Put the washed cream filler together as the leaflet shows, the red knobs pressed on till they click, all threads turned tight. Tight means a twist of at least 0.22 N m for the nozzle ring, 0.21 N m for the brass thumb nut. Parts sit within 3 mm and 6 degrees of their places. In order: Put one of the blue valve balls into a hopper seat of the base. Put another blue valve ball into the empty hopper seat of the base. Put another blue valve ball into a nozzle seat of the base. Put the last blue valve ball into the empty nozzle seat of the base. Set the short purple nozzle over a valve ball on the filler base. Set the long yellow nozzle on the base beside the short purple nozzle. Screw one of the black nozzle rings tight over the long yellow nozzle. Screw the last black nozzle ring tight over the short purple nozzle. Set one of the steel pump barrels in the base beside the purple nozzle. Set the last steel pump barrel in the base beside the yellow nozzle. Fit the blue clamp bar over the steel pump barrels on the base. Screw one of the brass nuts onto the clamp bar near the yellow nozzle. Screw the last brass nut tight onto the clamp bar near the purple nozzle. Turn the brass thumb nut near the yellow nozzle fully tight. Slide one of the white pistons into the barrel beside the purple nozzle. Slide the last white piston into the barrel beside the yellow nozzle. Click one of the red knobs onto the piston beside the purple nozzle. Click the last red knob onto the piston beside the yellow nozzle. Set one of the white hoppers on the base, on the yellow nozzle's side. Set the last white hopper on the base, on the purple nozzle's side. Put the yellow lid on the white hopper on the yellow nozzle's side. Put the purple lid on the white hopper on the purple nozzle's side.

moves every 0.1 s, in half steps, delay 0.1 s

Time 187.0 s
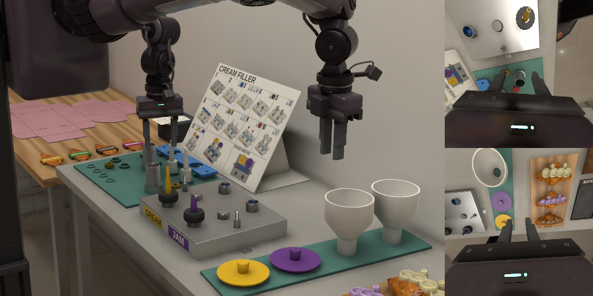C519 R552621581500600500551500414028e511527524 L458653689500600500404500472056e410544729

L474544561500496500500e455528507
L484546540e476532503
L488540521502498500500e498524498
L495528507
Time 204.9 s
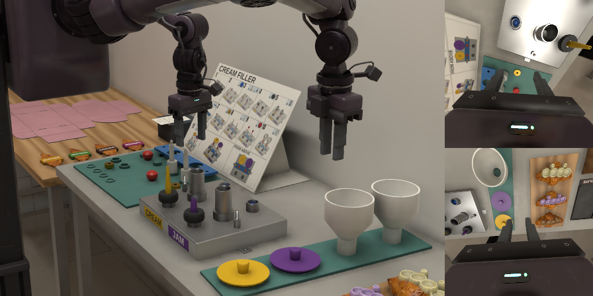C519 R552621581500600500551500414028e511528524 L478652697500600500429500430064e420548726

L481508596500510500500
L481508596500512500500
L480508598500512500500
L482508598502510500500
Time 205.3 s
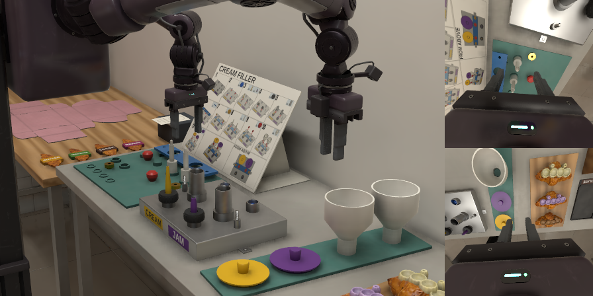C519 R552621581500600500551500414028e511528524 L474655719500600499423499437064e411547729

L481510596502510500500
L481514594500510500500
L481522594500508500500
L482532590502506500500e523516495
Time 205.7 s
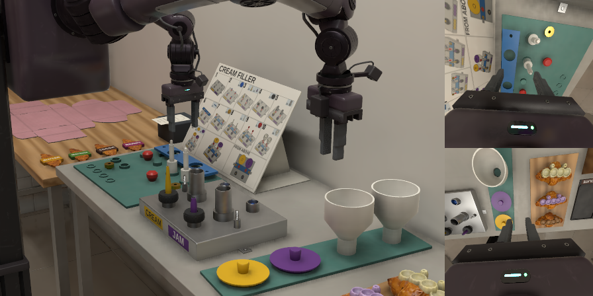C519 R552621581500600500551500414028e511528524 L471657738500600500419499442064e408548730

L484546581502506500500e532526489
L488556562e540538486
L491564535
L497556513
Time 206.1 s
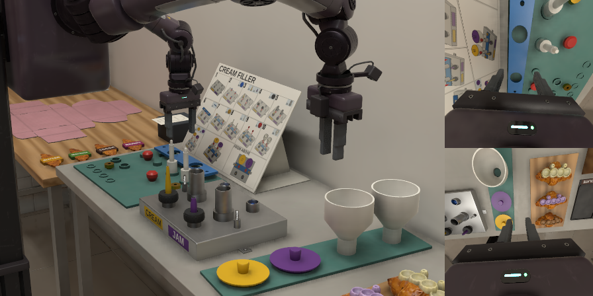C519 R552621582500600500551500414028e511527524 L467669757499600500416500445064e413553728

L496542503
L498524498500500498500
hold
hold
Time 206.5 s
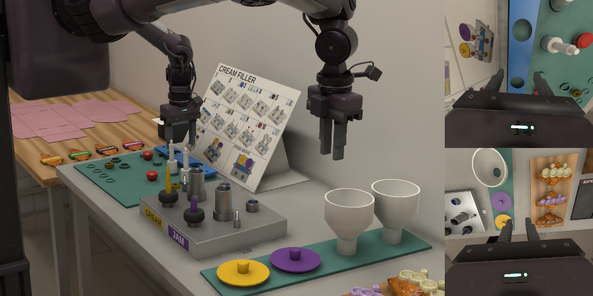C519 R552621581500600500551500414028e511527524 L467677758500600500416500445064e417560726

hold
L498498498
L498506498
L498518500
L498528500
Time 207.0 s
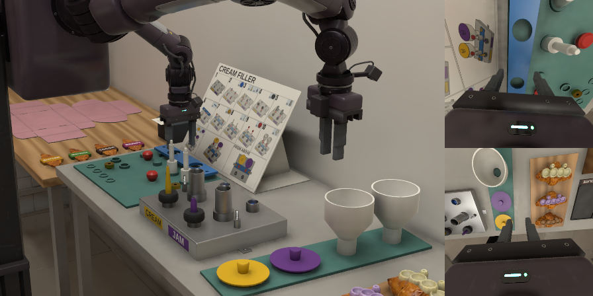C519 R552621582500600500551500414028e511527524 L467678758500600500416500445064e417561726

L496534499
L498532498
L498524498502500500500
L497514496
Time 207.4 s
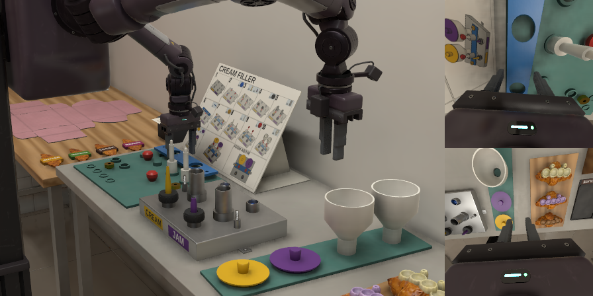C519 R552621582500600500551500414028e511527524 L467685758500600500416500445064e420566723

L498504498
hold
hold
L497498496500500500460
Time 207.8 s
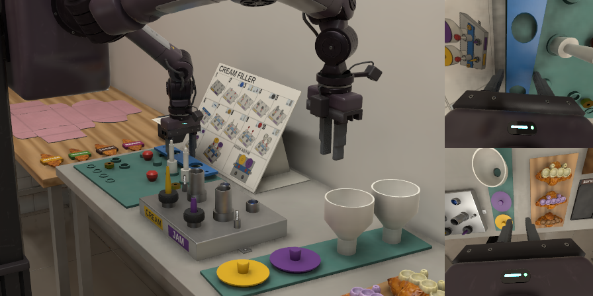C519 R552621581500600500551500414028e511527524 L467687758500600500416500445064e421568722

L497498496500500500460
L498498498500500500460
hold
L498498498500500500460
L497498496500500500490
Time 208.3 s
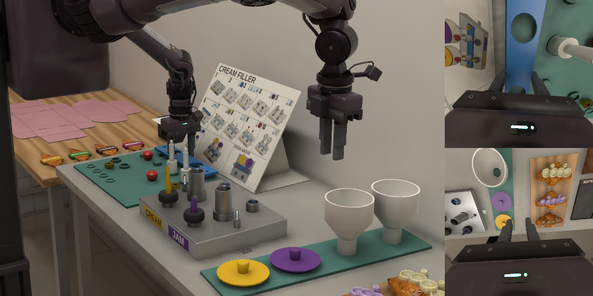C519 R552621582500600500551500414028e511527524 L467687758500600500416500445053e421568722

L497488496500500500490
L498472498500500500490
L498450500
L496428499
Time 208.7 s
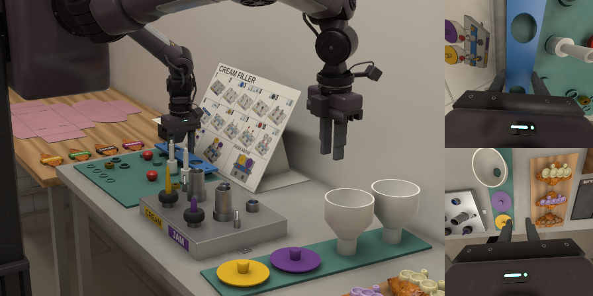C519 R552621582500600500551500414028e511527524 L467685758500600500416500446053e420566723

L498414488
L503408473
L508416451
L514434428
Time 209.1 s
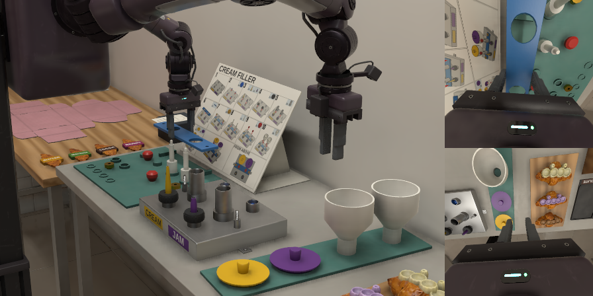C519 R552621582500600500551500414028e511527524 L468665754500600501416501445053e412553728

L518454412
L519468406
L518480402
L518488400498502500500
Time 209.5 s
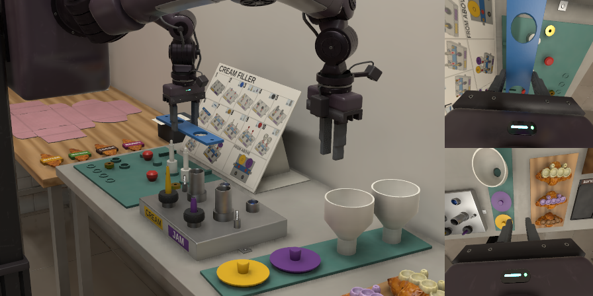C519 R552621582500600500551500414028e511527524 L472656735500600501416500445053e409547730

L520492398
L520492400
L518492400500502498500
L518494400e550502483
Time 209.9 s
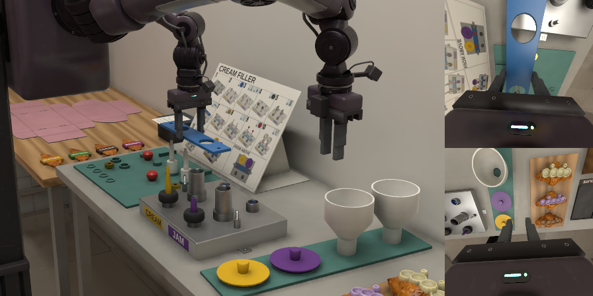C519 R552621582500600500551500414028e511527524 L476655716499600500416500446053e414548728

L518494400
L518492402498502500500
L518492400
L518494400500502500500
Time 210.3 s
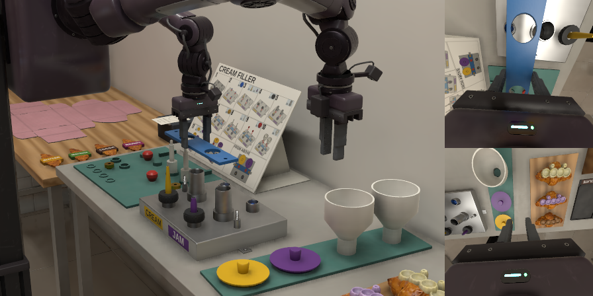C519 R552621581500600500551500414028e511528524 L482654691500600500415500447053e424548724

L518494402
L518494402
L516504409498502498500
L513516426
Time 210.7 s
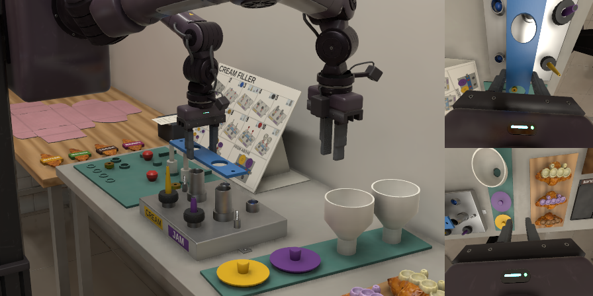C519 R552621581500600500551500414028e511528524 L486654668500600500415500448053e437551716

L507524447
L501526473
L498520492
L498508500
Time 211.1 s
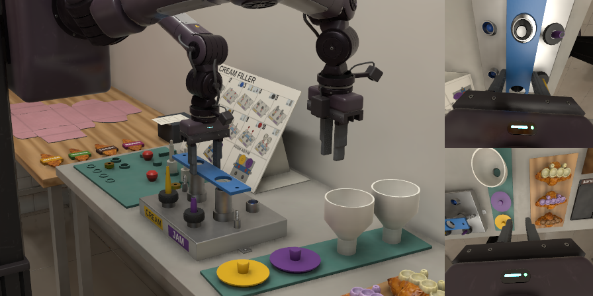C519 R552622581500600500551500414028e511528524 L488659659500600500414500448053e444556708

hold
hold
hold
hold
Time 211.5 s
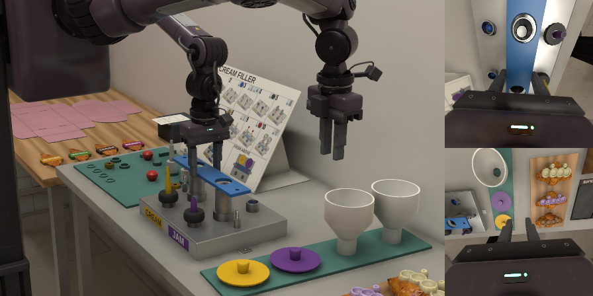C519 R552621581500600500551500414028e511528524 L488660659500600500414500448053e445557708

hold
L496496503
hold
hold
hold
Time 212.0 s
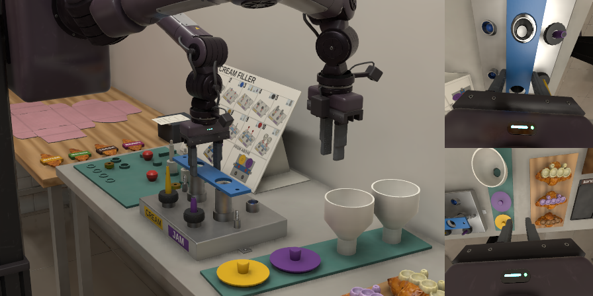C519 R552621581500600500551500414028e511528524 L488660659500600500414500448053e444557708

L496506499500498500500
L498516498
L498518498
L496514501
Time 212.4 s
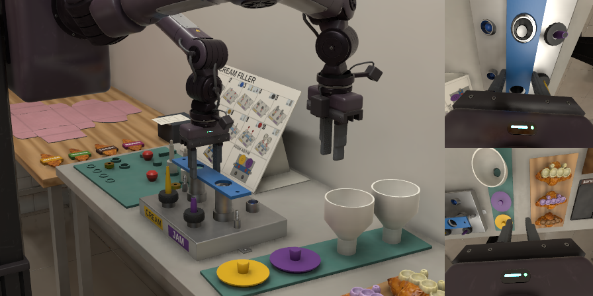C519 R552621581500600500551500414028e511528524 L488661659500600500415500448053e445558708

L496508501
hold
hold
hold
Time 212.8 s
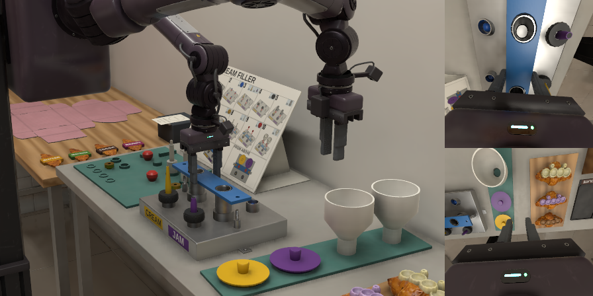C519 R552621581500600500551500414028e511528524 L488664659500600500415500448053e445559707

L496510501
L496522501
L498524500
L498520500
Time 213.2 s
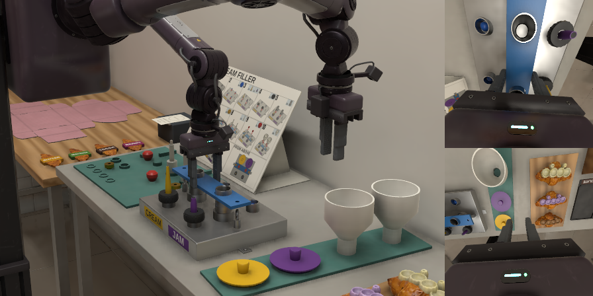C519 R552621581500600500551500414028e511528524 L488668659500600500415500448053e445561707

L496518501
L496516501
L498516500
L498514500
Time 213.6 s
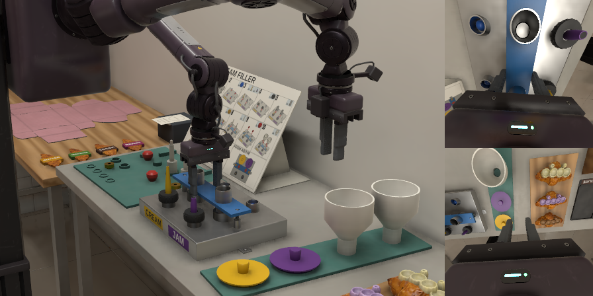C519 R552621581500600500551500414028e511528524 L488673659500600500415500448053e445564705

L496514499
L496512501
L498506500
L498500500
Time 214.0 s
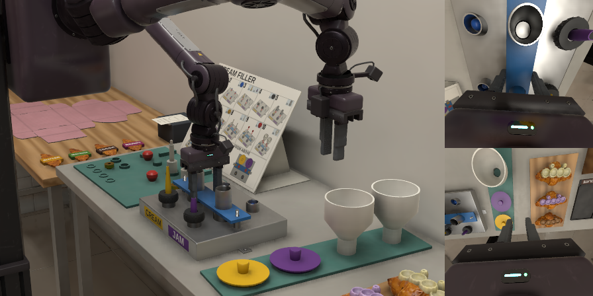C519 R552621581500600500551500414028e511528524 L488676659500600500415500448053e446566704

hold
hold
L496498501500500500513
hold
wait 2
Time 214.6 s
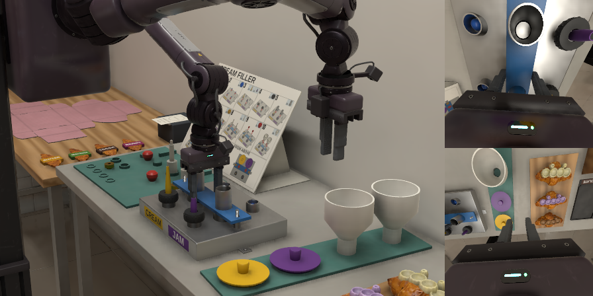C519 R552621581500600500551500414028e511528524 L488676659500600500415500448063e446566704

hold
hold
L498490500
L498472500
L495450503
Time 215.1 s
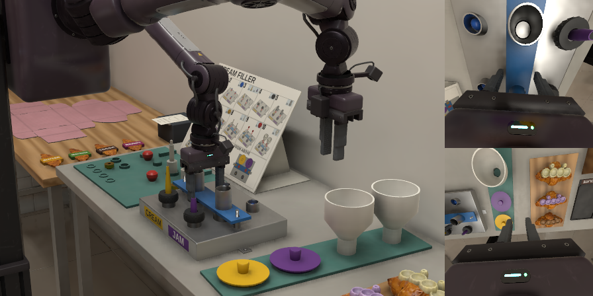C519 R552621581500600500551500414028e511528524 L488675659500600500415500448066e446565704

L490430510500498500500
L475426528500492500476
L455436550500484500500
L441460568500476500500e438466556
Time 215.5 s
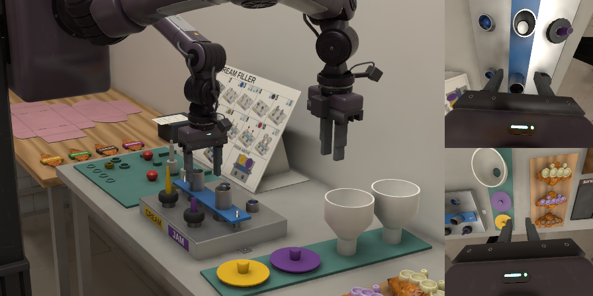C519 R552622581500600500551500414028e511528524 L487664660500600500416500446066e442558711

L433482579500468500500e426480554
L429500582500460502500
L429510580500456502500
L431514580500452500500
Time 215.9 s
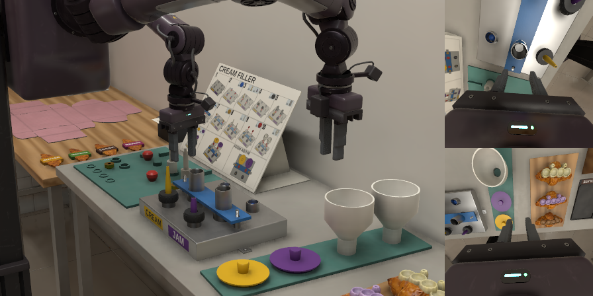C519 R552621581500600500551500414028e511527524 L472657678500600500432500427042e425553723

L431518580500446500500
L431518580502444500500
L429516582500442500500
L431516580500442500500
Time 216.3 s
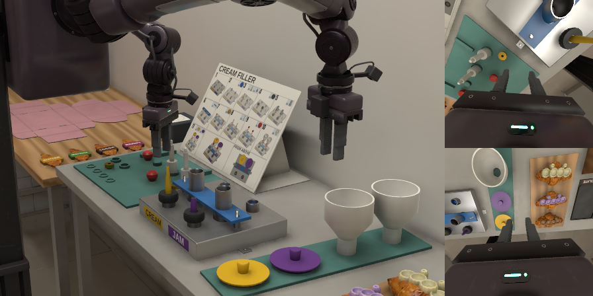C519 R552621581500600500551500414028e511527524 L459660694500600500461500408042e403554731

L431516580500442500500e425490501
L431518582500442500500e428492497
L433516581502444500500
L431516580500448500500
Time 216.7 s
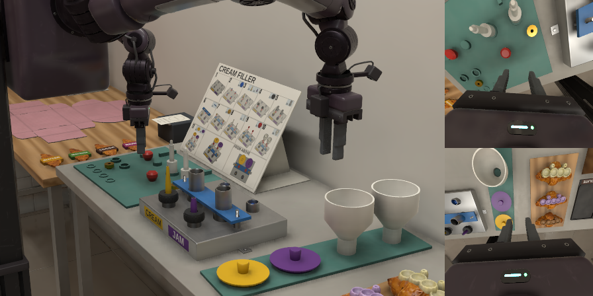C519 R552621582500600500551500414028e511527524 L442664714500600500512500401042e383552731

L431516580500452500500
L432518577500456500500
L432520577500462500500
L439524572502470500500
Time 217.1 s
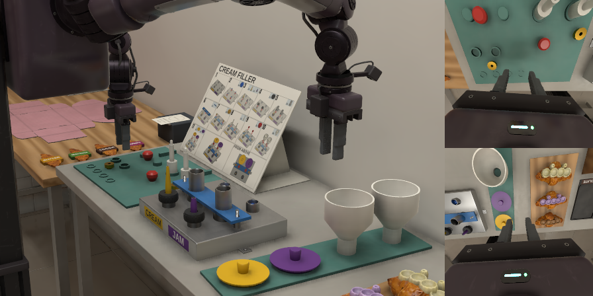C519 R552621582500600500551500414028e511527524 L427668732500600499548499412042e369552729

L449534560502480502500
L464536542500488500500
L482534520500494500500
L491524506
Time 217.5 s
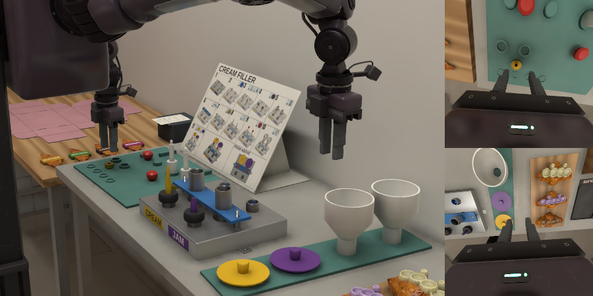C519 R552621582500600500551500414028e511527524 L416675745499600499562500421042e366553728

hold
hold
hold
L500498498
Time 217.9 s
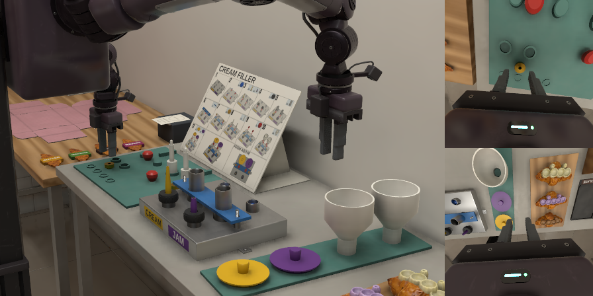C519 R552621582500600500551500414028e511527524 L415679747499600499563500422042e368554728

hold
hold
L502500498
hold
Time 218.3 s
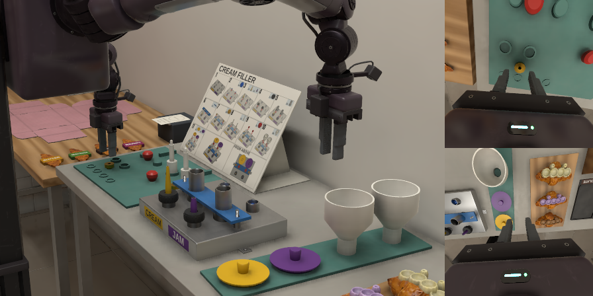C519 R552621582500600500551500414028e511527524 L415679747499600500563500422042e368554728

L499498496
hold
hold
L500512498
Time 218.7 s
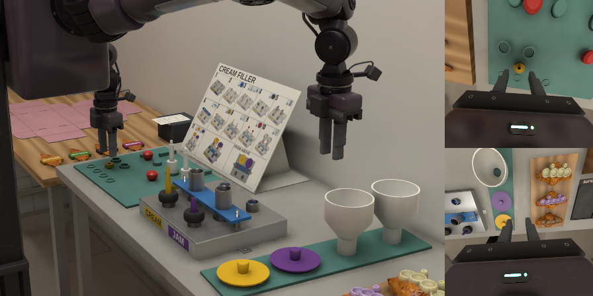C519 R552621582500600500551500414028e511527524 L415679747499600500563500422042e368554728

L502526500
L500532498e532512508
L500532498
L502526498
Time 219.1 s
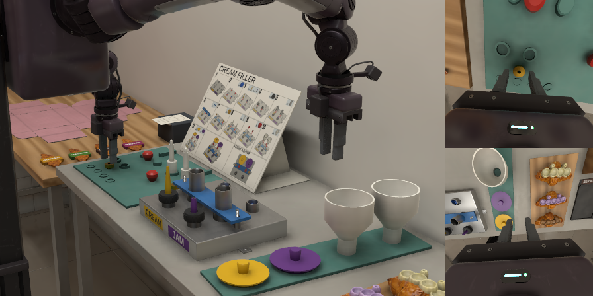C519 R552621582500600500551500414028e511527524 L415684747499600499563500422042e372556729

L497520496
L497510496
L498502498
hold
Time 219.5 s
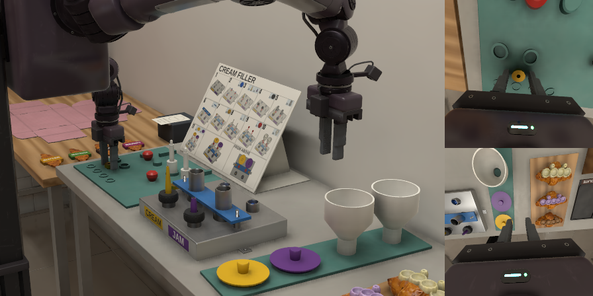C519 R552621582500600500551500414028e511527524 L415689747499600500563500422042e375558729

L500498498502500500460
L500498498502500500460
L498498498500500500460
hold
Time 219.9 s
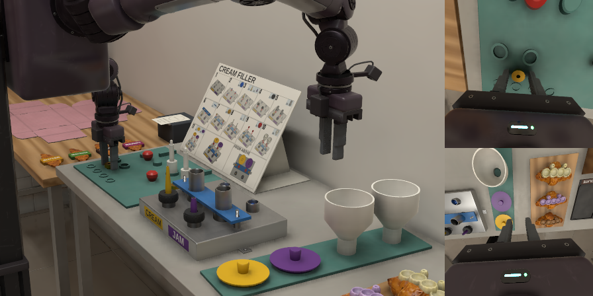C519 R552621582500600500551500414028e511527524 L416689747500600500563501422042e375558729

L498498498500500500467
hold
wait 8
L501482496
L504464491500498498500
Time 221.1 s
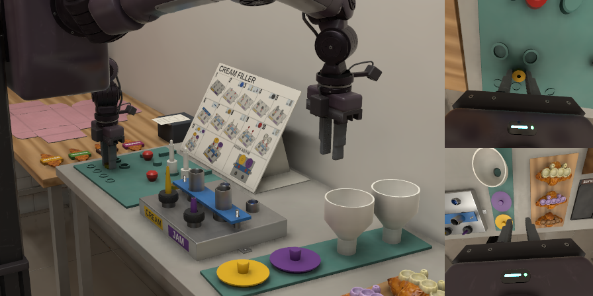C519 R552621582500600500551500414028e511527524 L415689747499600500563500422028e375558729

L518454478500490498500
L533450460500480500500
L549456443500468502500
L559466432500454502500
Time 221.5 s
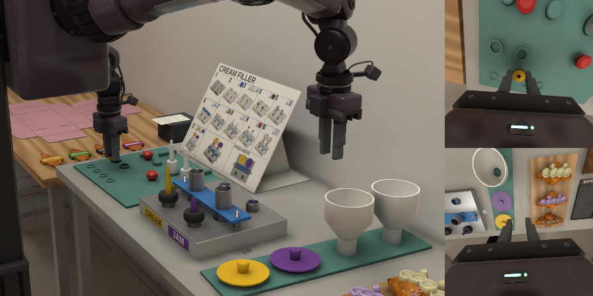C519 R551621582500600500551500414028e511527524 L420680742500600500569500428028e371554729

L564472427500444500500
L564474427500436500500
L561476430500430500500e551508508
L557478431500428500500
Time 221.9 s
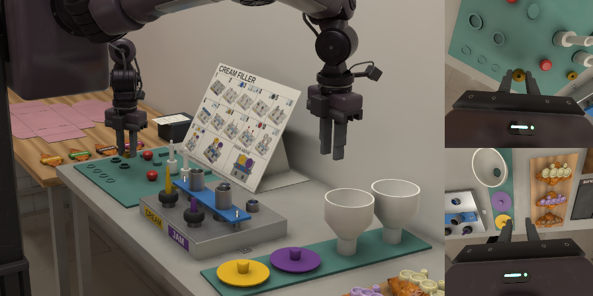C519 R552621582500600500551500414028e511527524 L434673727500600500592500462028e376556730

L556478433500426500500
L554480436498428500500
L556478435500428500500
L556478435500428500500
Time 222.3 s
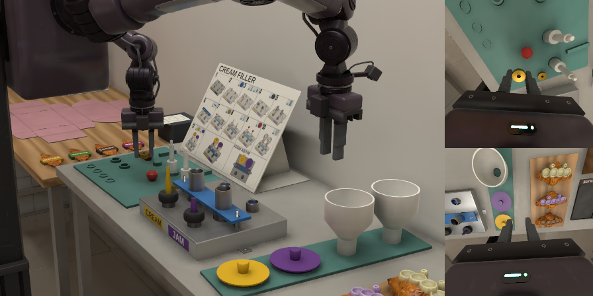C519 R552621582500600500551500414028e511527524 L447669712500600500599500516028e387558731

L559478432500428500500e570516494
L561478430500430500500e577518488
L563478428500436500500e578518484
L561482428500444500500e581520477
